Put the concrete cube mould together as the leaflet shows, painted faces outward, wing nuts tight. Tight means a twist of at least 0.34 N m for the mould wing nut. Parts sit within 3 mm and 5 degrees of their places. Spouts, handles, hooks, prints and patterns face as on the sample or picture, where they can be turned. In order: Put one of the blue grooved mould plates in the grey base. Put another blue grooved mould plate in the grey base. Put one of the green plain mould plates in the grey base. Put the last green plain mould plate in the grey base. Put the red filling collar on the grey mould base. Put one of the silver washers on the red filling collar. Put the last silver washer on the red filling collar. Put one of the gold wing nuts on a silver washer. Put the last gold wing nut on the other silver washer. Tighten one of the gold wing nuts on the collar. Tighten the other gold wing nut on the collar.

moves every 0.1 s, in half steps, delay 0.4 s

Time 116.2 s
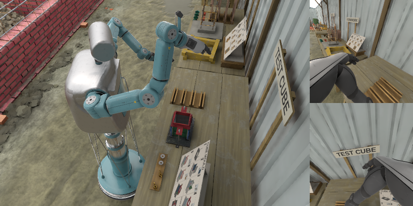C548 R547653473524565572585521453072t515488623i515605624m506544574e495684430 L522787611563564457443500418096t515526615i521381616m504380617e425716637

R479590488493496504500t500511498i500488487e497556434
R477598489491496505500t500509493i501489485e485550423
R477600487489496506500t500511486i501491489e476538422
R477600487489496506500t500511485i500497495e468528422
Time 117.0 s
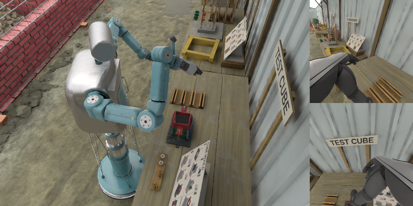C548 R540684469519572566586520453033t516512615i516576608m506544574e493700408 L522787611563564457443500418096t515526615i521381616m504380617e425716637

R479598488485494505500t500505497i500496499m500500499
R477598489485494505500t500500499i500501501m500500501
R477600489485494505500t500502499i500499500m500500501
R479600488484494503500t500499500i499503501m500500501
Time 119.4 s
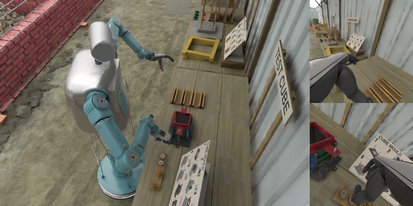C548 R510815452500600508596503471026t516519607i516575607m506543574e465749387 L522787611563564457443500418096t515526615i521381616m504380617e425716637

R492552494496498499500
R495534497497498499500
R497518499
hold
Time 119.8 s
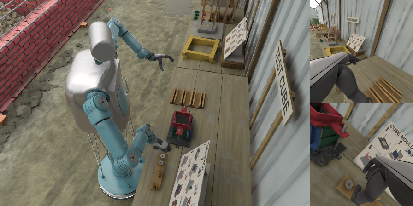C548 R506834450500600502597500474026t516519607i516575607m506543574e463757390 L522787611563564457443500418096t515526615i521381616m504380617e425716637

hold
R507512502
R514528504
R514538504
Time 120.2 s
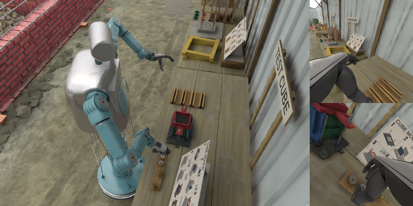C548 R505841450500600500597500475026t516519607i516575607m506543574e461760393 L522787611563564457443500418096t515526615i521381616m504380617e425716637

R509538501
R504534501501498502500
R502528499e504506511
R500518500500500500500e504504507
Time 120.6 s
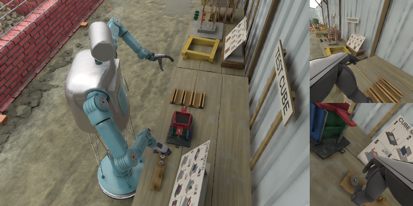C548 R507845450500600500597500475026t516519607i516575607m506543574e462761394 L522787611563564457443500418096t515526615i521381616m504380617e425716637

hold
hold
R500498500
hold
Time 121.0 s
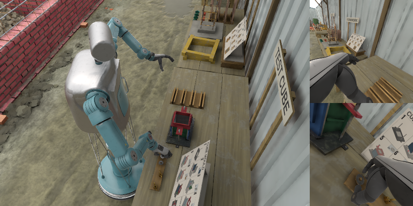C548 R508852450499600500597501476026t516519607i516575607m506543574e462764398 L522787611563564457443500418096t515526615i521381616m504380617e425716637

Rt501505500i500495500
hold
Ri500495500
Ri500495500
Ri500495500
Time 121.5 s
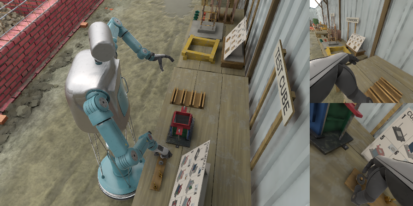C548 R508852450500600500597500476026t516519607i516575607m506543574e462764398 L522787611563564457443500418096t515526615i521381616m504380617e425716637

Rt500502500i500495500
Rt501503500i501495500
Rt501504500i501495500
Rt500500499i500499499
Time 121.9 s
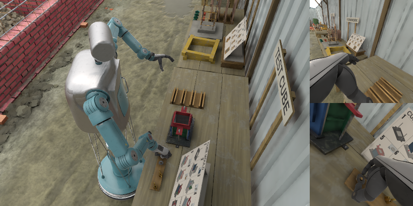C548 R508852450500600500597500476017t517524607i517568607m506543574e462764398 L522787611563564457443500418096t515526615i521381616m504380617e425716637

Rt499503498i500497498m500500497
R500494500t500503498
R500480500t500504499i501496499m500500497
R503462501t500502499i501496499m500500497
R503450503500498500500t500501499i501497499m500500497
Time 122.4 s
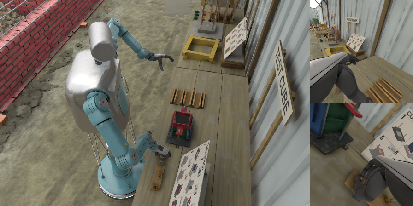C548 R508852450500600500597500476014t517525607i518565608m506543574e462764398 L522787611563564457443500418096t515526615i521381616m504380617e425716637

R505438509500494500500m500500497
R511424520500492500500e518470485
R518418534500492500500e529472499
R525420551500490500500e536478513
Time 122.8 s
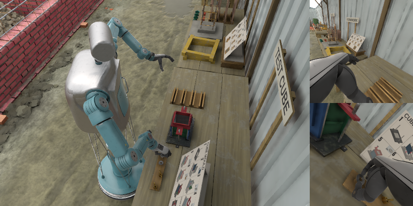C548 R508848450500600500597500476014t517526607i518566608m506543571e462763396 L522787611563564457443500418096t515526615i521381616m504380617e425716637

R530428564500488500500e543488528
R537438572500486500500e548492541
R539450578500484500500e551494550
R543456583500484500500
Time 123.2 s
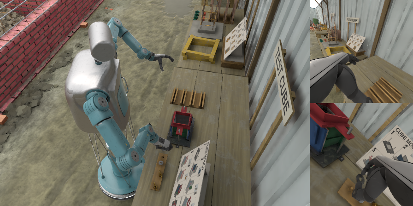C548 R510832454500600500598500480014t517526606i518566608m506543568e466757393 L522787611563564457443500418096t515526615i521381616m504380617e425716637

R544464587500484500500
R545470588500484500500
R545474588500484500500
R545476588500484500500e538486576
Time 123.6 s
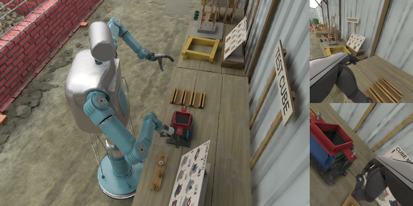C548 R518819469500600500600500491014t517526606i518566608m506543568e476755401 L522787611563564457443500418096t515526615i521381616m504380617e425716637

R545480590502484499500e534482577
R545482590502486499500e529484581
R545486590500486500500i500496498e524486583
R545488590500486500500e519484587
